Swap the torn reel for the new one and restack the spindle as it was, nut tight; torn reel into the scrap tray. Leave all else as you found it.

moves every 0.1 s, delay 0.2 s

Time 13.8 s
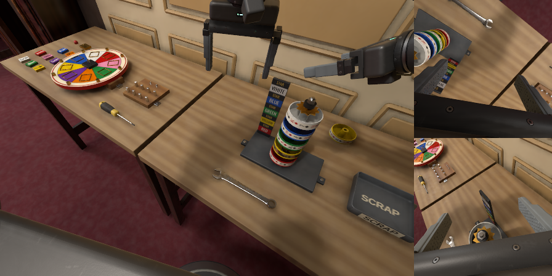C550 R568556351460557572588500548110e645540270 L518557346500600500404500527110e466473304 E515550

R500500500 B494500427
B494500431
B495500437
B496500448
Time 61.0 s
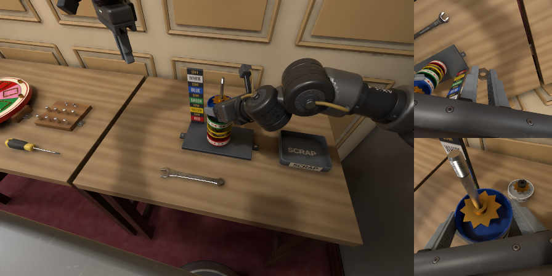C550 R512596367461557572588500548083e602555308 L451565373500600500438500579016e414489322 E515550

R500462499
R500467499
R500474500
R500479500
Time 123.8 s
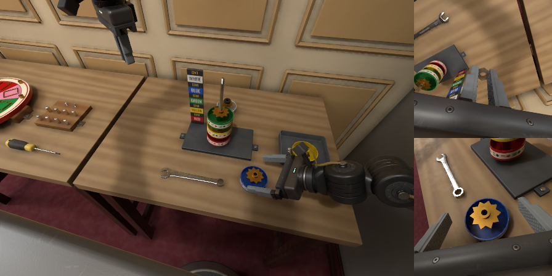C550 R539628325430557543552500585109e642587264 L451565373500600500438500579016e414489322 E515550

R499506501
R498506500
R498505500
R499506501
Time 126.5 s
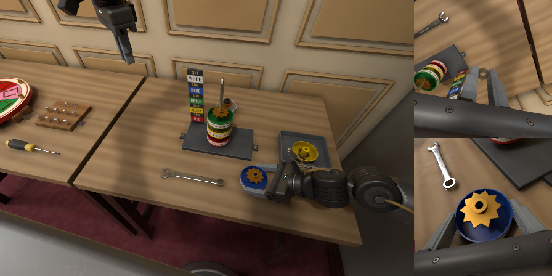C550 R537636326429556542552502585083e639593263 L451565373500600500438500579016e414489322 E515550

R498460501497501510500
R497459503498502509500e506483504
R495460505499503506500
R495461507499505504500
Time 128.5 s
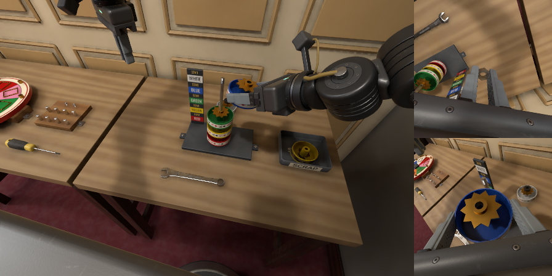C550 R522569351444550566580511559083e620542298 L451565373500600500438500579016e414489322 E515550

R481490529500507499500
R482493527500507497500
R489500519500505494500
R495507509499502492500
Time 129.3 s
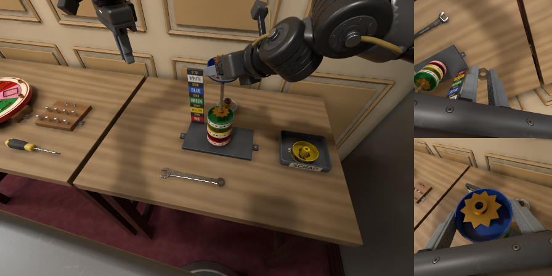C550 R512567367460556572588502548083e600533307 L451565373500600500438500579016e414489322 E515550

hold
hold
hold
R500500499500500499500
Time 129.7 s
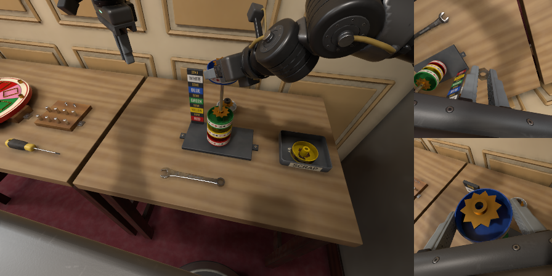C550 R512568367460557572588500548083e600533307 L451565373500600500438500579016e414489322 E515550

R500502499501500497500
R500504499501500497500
R500505500501500498500
R500505500
R500505499
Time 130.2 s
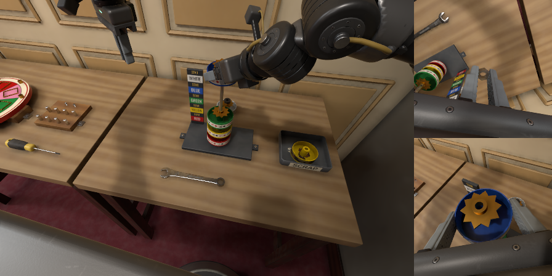C550 R512570367462558573588497548083e599533307 L451565373500600500438500579016e414489322 E515550

R500505499
R500506499
R500506499
R500506499
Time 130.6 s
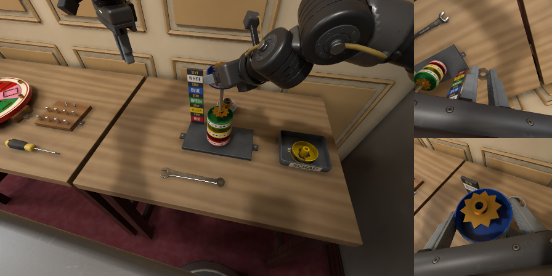C550 R512572366462558573588497548083e599535308 L451565373500600500438500579016e414489322 E515550

R499505499
R499504499
R499502499
hold
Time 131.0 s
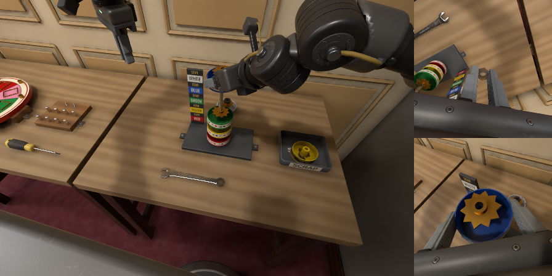C550 R512574366462557573588497548083e599536308 L451565373500600500438500579016e414489322 E515550

R499500499
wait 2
R499503499500500500500
R499507499
R499511499499500501500
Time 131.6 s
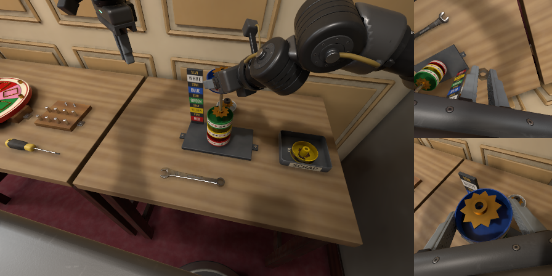C550 R512575366463557573588497548083e599537308 L451565373500600500438500579016e414489322 E515550

R499513499
R499516499499500502500
R500519500499500502500
R500525500
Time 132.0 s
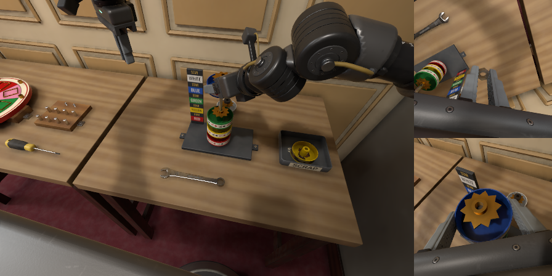C550 R512580366462558572588499547083e600541308 L451565373500600500438500579016e414489322 E515550

R500530500
R500531500e503524499
R501529500e504521499
R501521500e504517499
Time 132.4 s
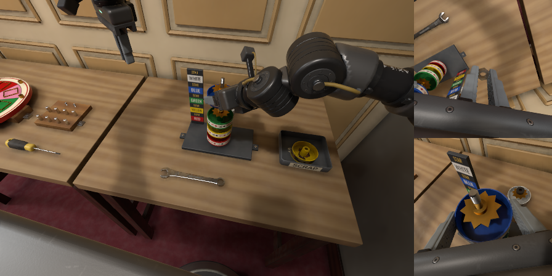C550 R512591367461558572588500548083e601551308 L451565373500600500438500579016e414489322 E515550

R501514499e502511498
R500506499
R500502499
hold
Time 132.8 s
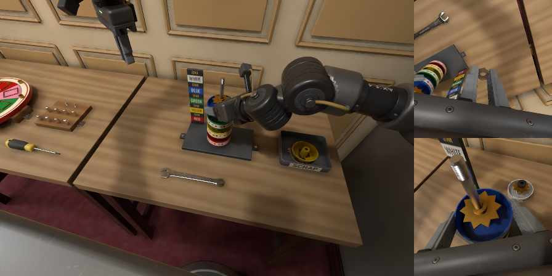C550 R512598367461558572588500547083e602556308 L451565373500600500438500579016e414489322 E515550

hold
R500500500500500500510
hold
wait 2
R502499497500500500503
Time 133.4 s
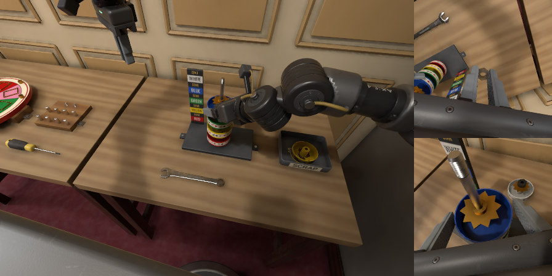C550 R512598367461558572588500547093e602556308 L451565373500600500438500579016e414489322 E515550

R504498492
R509495484500500500508
R514493474
R521493471500500500505
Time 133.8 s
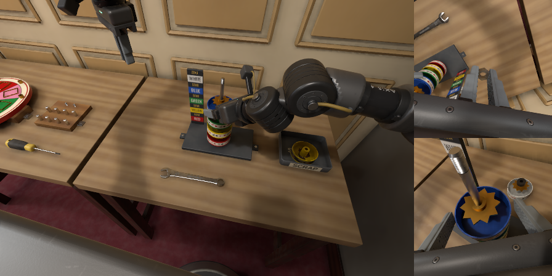C550 R514597363461558572588500547104e604555307 L451565373500600500438500579016e414489322 E515550

R525497475500499500500
R531504485500498500500
R538513495500497500500
R545519503500497500500
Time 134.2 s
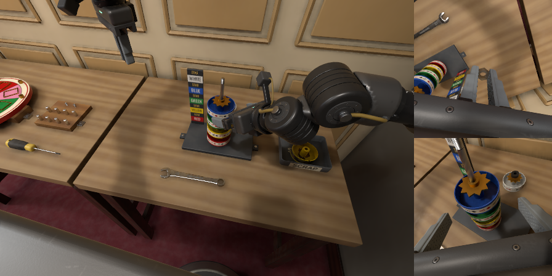C550 R523596354460557572587500549109e614554302 L451565373500600500438500579016e414489323 E515550

R550522506500497500500
R551524509500496500500e542525458
R550525512500496500500e536521460
R542524517500495500500e525517469
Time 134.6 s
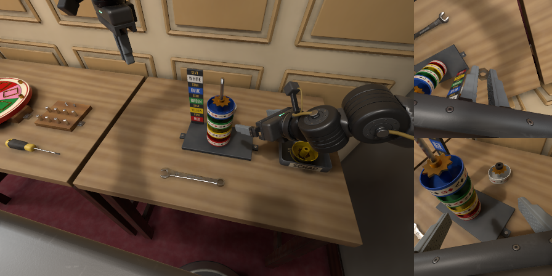C550 R542605356457558570585500552109e632565287 L451565373500600500438500579016e414489322 E515550

R529521522500495500500e512514483
R514519529500496500500e497511500
R498518535500496500500e485510514
R484515541500496500500e474507526
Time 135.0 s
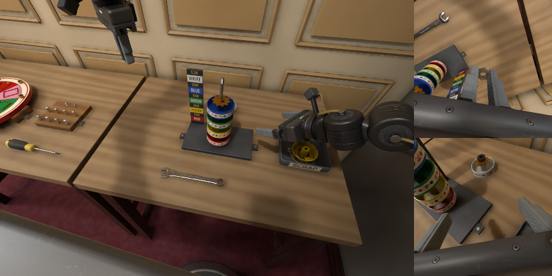C550 R555613364453558567582500558109e637571279 L451565373499600500438500579016e414489322 E515550

R473512544500496500500
R466509546500496500500
R462508546501496500500
R462508546501497500500
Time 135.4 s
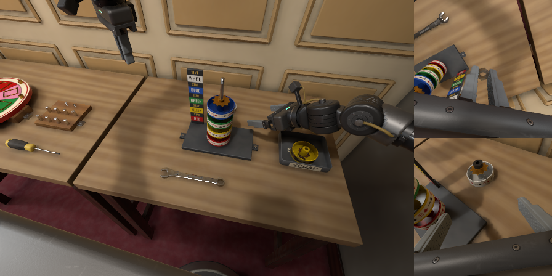C550 R544619384448558563577500563109e624573292 L451565373499600500438500579016e414489322 E515550

R462508545500497500500
R464507544500497500500
R467507539500497500500
R475505531500498500500
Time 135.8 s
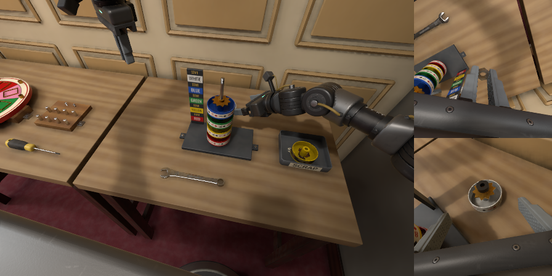C550 R532622400445558561574500567109e602573305 L451565373499600500438500579016e414489322 E515550

R482503521
R490501511501499499500
R496500504
R500499501500500500500
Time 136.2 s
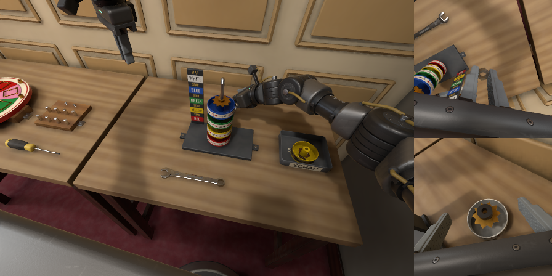C550 R524624409444558559572500569109e587572311 L451565373500600500438500579016e415489322 E515550

hold
hold
hold
R500502500
R500505500
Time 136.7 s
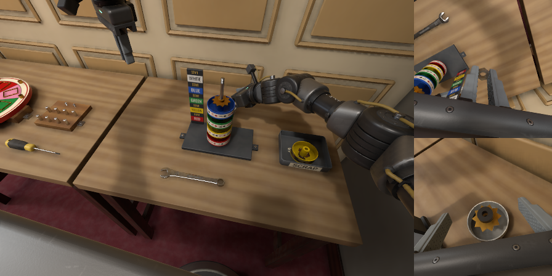C550 R524624410444558559572500569109e586572311 L451565373500600500438500579016e414489322 E515550

R499507501
R499506501
R499505501
R500506501500501500497
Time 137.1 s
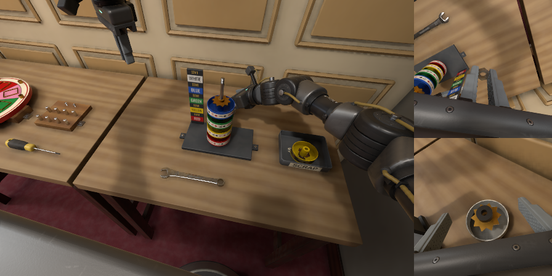C550 R524627410443558559572500569109e584573311 L451565373500600500438500579016e414489322 E515550

R500506500
R499506500500500500500
R499506501
R499506501
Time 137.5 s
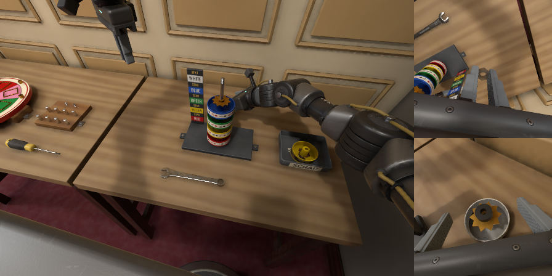C550 R523629410444558559573500569106e583574311 L451565373500600500438500579016e414489322 E515550

R499506500
R499506500500500500492
R500506501
R500505501
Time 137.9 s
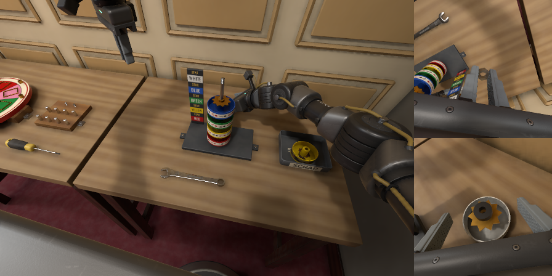C550 R523631410444558559573500569098e581575311 L451565373500600500438500579016e414489322 E515550

R499505501
R499506501
R499506500
R499506500500500500493
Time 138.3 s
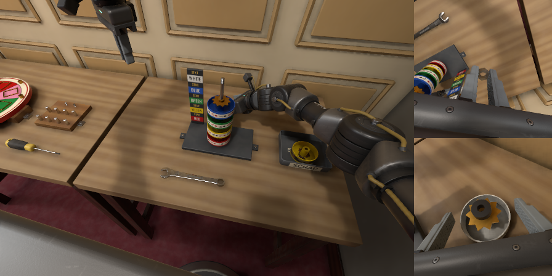C550 R523634411444558559572500569098e579576311 L451565373500600500438500579016e414489322 E515550

R500506500
R500506501
R500506501
R498506501
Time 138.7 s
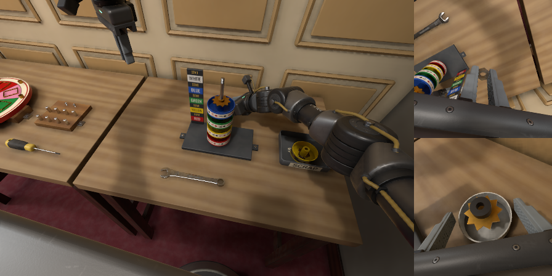C550 R523636411444558559573500569091e577577311 L451565373500600500438500579016e414489322 E515550

R499506500
hold
R501501500
R500500500501500500489
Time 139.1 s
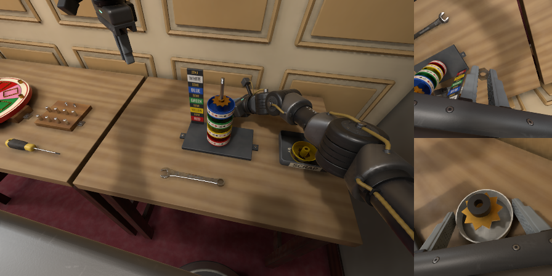C550 R522638411444558559572500569091e574579311 L451565373500600500438500579016e414489322 E515550

R500500500
hold
hold
hold
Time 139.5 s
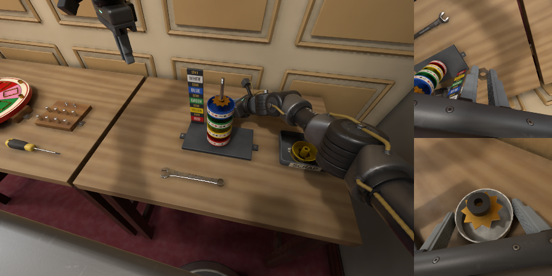C550 R522638411444557560572500569083e575579311 L451565373500600500438500579016e414489322 E515550

hold
R500494500
R500486500500500501500
R500474500500500503500
R499465499500500504500
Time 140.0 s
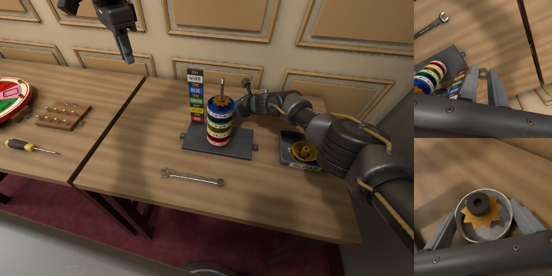C550 R522635411443557560573500569083e576578311 L451565373500600500438500579016e414489322 E515550

R499459498501501504500
R499458496501501504500
R499460493500502503500
R499460491500502502500
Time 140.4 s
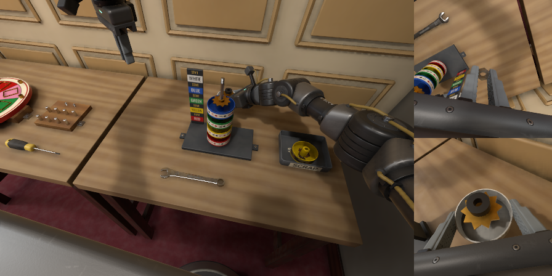C550 R522622411441554561573503568083e585572311 L451565373500600500438500579016e414489322 E515550

R498461490500502500500
R499461489500503500500
R498461488500503500500
R499462488500504500500
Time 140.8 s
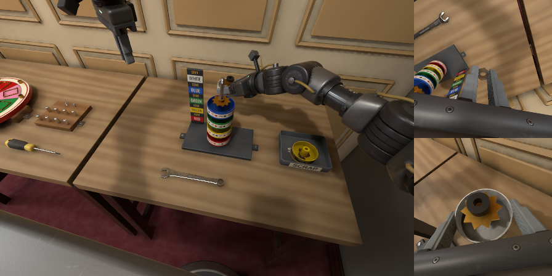C550 R521606407443553563576504565083e593565310 L451565373500600500438500579016e414489322 E515550

R498462487500503500500
R498462487500503500500
R497463485500503499500
R497464483500504499500
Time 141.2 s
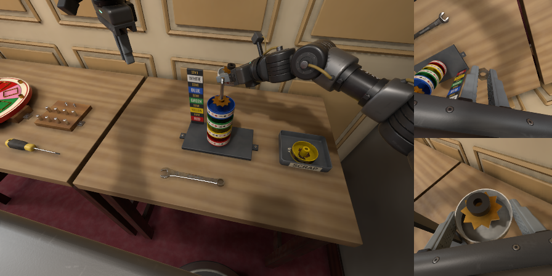C550 R521591402446553566579504561083e599558309 L451565373500600500438500579016e414489322 E515550

R496465480500504500500
R495468478499504500500
R494471474499504499500
R493474471500504499500
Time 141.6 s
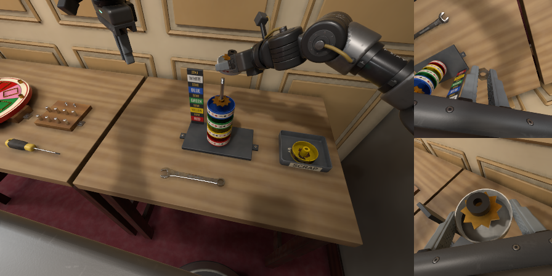C550 R519576393451554569583504556083e601550308 L451565373500600500438500579016e414489322 E515550

R492479468500504500500
R491483466500503500500
R491486465499503500500
R491489464499503499500
